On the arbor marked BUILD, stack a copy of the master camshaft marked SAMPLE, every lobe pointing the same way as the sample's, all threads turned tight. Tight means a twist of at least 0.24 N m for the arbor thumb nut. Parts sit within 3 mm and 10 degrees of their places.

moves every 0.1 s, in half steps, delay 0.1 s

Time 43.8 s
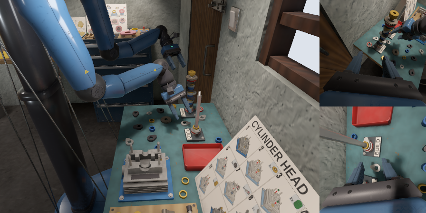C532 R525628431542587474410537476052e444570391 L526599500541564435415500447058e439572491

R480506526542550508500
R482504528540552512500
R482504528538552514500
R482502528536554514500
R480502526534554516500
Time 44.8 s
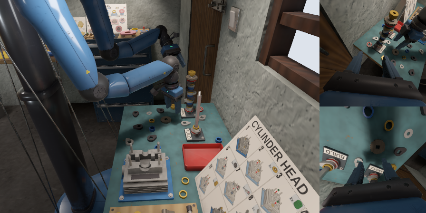C532 R515630446506599513439494579052e447569390 L526599500541564435415500447058e439572491

R478500526520554532500
R480498528520554534500
R480498528518552534500
R480500526514552536500
R480500526512552540500
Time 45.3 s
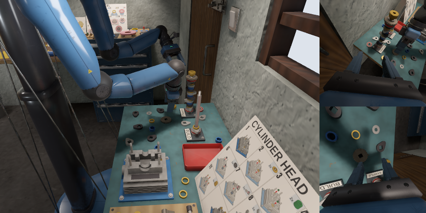C532 R509630454488594532492467594052e450569390 L526599500541564435415500447058e439572491

R480498526512550542500
R482498526510548544500
R482498526506548546500
R480496526504546546500
R480496526504544548500
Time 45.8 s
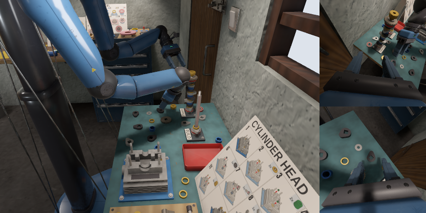C532 R504630461470582549549469581052e454568391 L526599500541564435415500447058e439572491

R482498526502542550500
R484502524500536548500
R484508520498530544500
R490520512500518528500
R496530504500508510500
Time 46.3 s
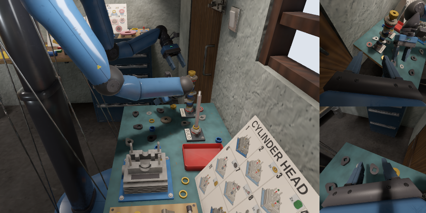C532 R499631467457565562581498559052e459566393 L526599500541564435415500447058e439572491

R500522500
R498510500500500500500
R498504500
hold
hold
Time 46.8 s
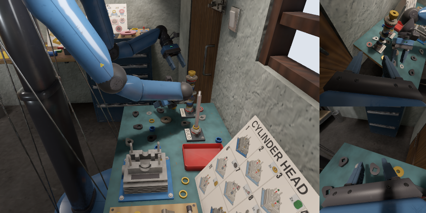C532 R499635468456564563582500557052e461564394 L526599500541564435415500447058e439572491

R500516500
R500534500
R500536500
R500530500
R500518500
